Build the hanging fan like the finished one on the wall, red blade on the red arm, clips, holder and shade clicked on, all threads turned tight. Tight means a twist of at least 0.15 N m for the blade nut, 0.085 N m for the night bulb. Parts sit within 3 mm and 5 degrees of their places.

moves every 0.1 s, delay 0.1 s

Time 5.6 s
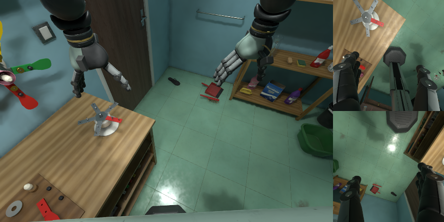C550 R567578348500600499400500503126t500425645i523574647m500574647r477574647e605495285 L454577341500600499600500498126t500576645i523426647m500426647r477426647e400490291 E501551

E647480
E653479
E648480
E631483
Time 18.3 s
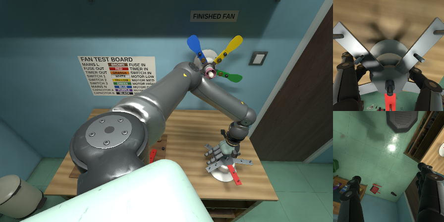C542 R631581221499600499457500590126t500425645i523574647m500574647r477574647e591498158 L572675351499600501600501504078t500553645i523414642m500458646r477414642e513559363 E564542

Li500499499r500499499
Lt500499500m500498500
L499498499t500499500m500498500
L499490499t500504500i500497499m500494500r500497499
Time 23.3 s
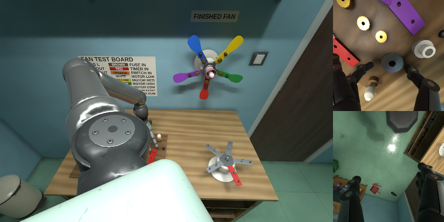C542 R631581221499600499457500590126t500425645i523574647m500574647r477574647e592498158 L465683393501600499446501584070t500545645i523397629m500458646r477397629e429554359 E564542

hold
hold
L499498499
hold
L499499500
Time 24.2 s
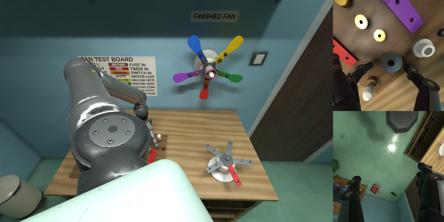C542 R631581221499600499457500590126t500425645i523574647m500574647r477574647e592498158 L464683394501600499446501584070t500545645i523397629m500458646r477397629e429554360 E564542

L498502502
L499503500
L500504499e507499505
L500504499e508498505
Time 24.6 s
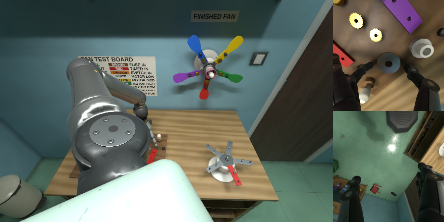C542 R631581221499600499457500590126t500425645i523574647m500574647r477574647e592498158 L464685395501600499446501584070t500545645i523397629m500458646r477397629e431555360 E564542

L499504498e507499504
L500503499e506500504
L500503499
L500504499
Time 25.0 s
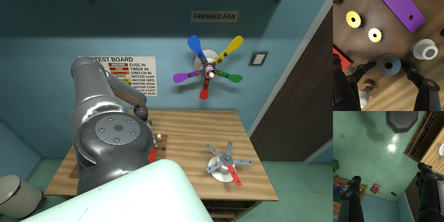C542 R631581221499600499457500590126t500425645i523574647m500574647r477574647e592498158 L464687395501600499446501584070t500545645i523397629m500458646r477397629e434554362 E564542

hold
L499498498
Lt500499500
hold
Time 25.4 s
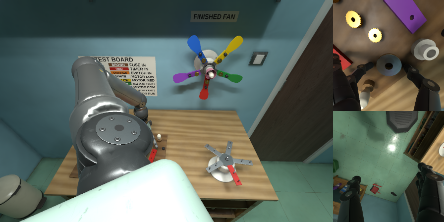C542 R631581221499600499457500590126t500425645i523574647m500574647r477574647e592498158 L464687396500600499445501584070t500545645i523397629m500458646r477397629e434554363 E564542

L500499499
hold
hold
hold
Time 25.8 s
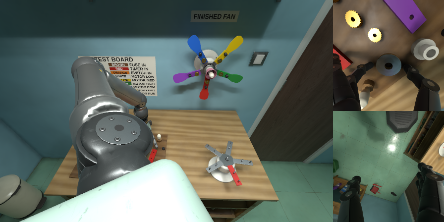C542 R631581221499600499457500590126t500425645i523574647m500574647r477574647e592498158 L464687395501600499445501584070t500545645i523397629m500457646r477397629e434554362 E564542

hold
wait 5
L499499499500501500500t500497500m500504500
L499499499500502500500t500493500m500507500
L499499498t500490500m500510500
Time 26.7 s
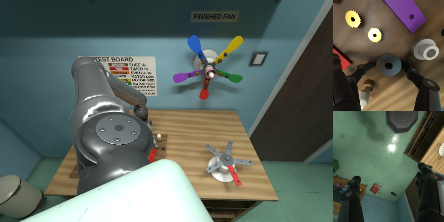C542 R631581221499600499457500590126t500425645i523574647m500574647r477574647e592498158 L464687395501600499446501584069t500544645i523397629m500458646r477397629e434554362 E564542

Lt500496500m500502500
Lt500496500i500503502m500506500r500503502
Lt500493499i500506505m500510498r500506505
Li500506505r500506505
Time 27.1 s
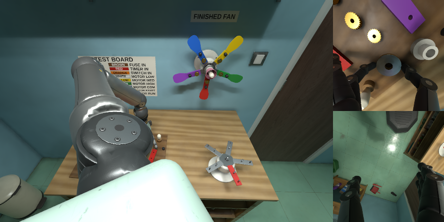C542 R631581221499600499457500590126t500425645i523574647m500574647r477574647e592498158 L464687395500600499447501585057t500539645i523397629m500464646r477397629e434554362 E564542

Lt500492499i500506505m500510498r500506505
Lt500492499i500506505m500509499r500506505
Li500507505r500507505
L500497499i500507504r500507504
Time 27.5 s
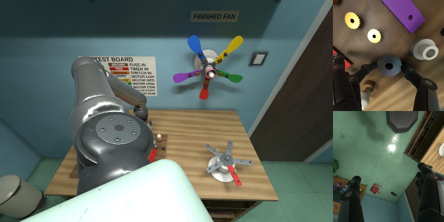C542 R631581221499600499457500590126t500425645i523574647m500574647r477574647e592498158 L464687395500600499447501585054t500538645i523404635m500467646r477404635e434554362 E564542

L500486499i500507504m500510499r500507504
L503474498i500507504r500507504
L514463494500503500500i500507504r500507504
L528459491500507500500
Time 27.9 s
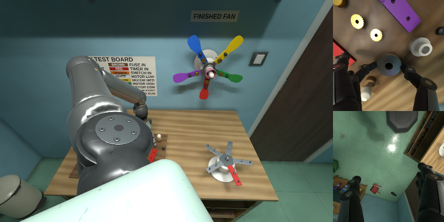C542 R631581221499600499457500590126t500425645i523574647m500574647r477574647e592498158 L464682395501600499447501585054t500537645i523413640m500466647r477413640e430552360 E564542

L543464488500511500500i500507503m500510498r500507503
L554472486500513501500
L559478485500515501500
L559480485500515500500
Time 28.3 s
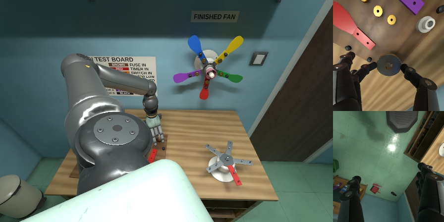C542 R632581221499600499457500590126t500425645i523574647m500574647r477574647e593498158 L482667391500600499460501592054t500537645i523420644m500466647r477420644e431551361 E564542

L559481482500515500500
L558482479500516500500
L557485477500516500500
L558487475500516500500
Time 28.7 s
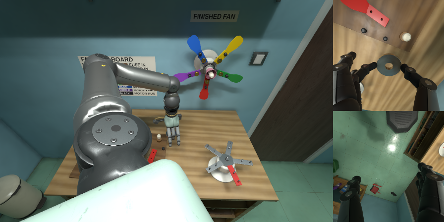C542 R631581221499600499457500590126t500425645i523574647m500574647r477574647e592498158 L507659383500600499483501598054t500537645i523421644m500466647r477421644e444554367 E564542

L557490473500516500500e550503513
L556492471500516500500
L554493470501516500500
L554496466500516500500
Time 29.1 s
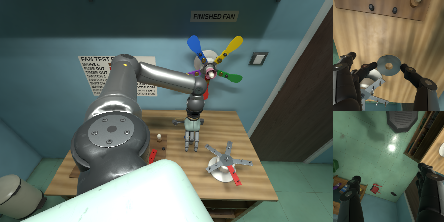C542 R631581221499600499457500590126t500425645i523574647m500574647r477574647e592498158 L532655372500600499507501600054t500537645i523421644m500466647r477421644e464556372 E564542

L552497466500515500500
L552497466500515500500e559500495
L547498470500513499500e556494492
L543498473500511499500e551494489
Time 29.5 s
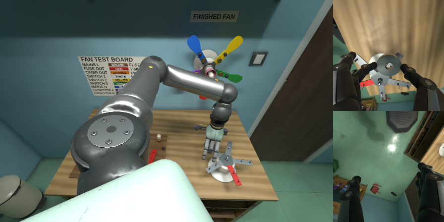C542 R631581221499600499457500590126t500425645i523574647m500574647r477574647e592498158 L555654358499600499530501595054t500537645i523421644m500466647r477421644e488557372 E564542

L535499477501509500500e543498488
L527502481500507500500e533502489
L516505488500505499500
L509506493500503499500
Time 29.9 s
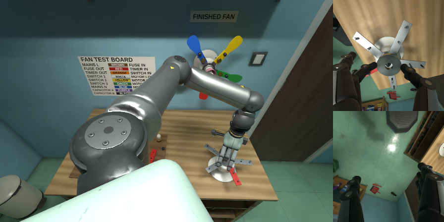C542 R631581221499600499457500590126t500425645i523574647m500574647r477574647e591498158 L571655348499600499543501590054t500537645i523421644m500466647r477421644e506556367 E564542

hold
L500501499
hold
hold
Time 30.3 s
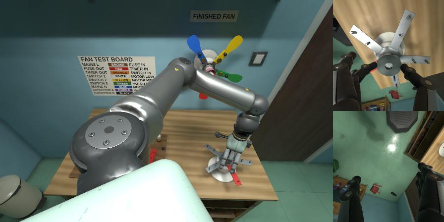C542 R631580221499600499457500590126t500425645i523574647m500574647r477574647e591498158 L574657346500600499546501589054t500537645i523421644m500466647r477421644e509557366 E564542

hold
hold
L498499500
L497499500
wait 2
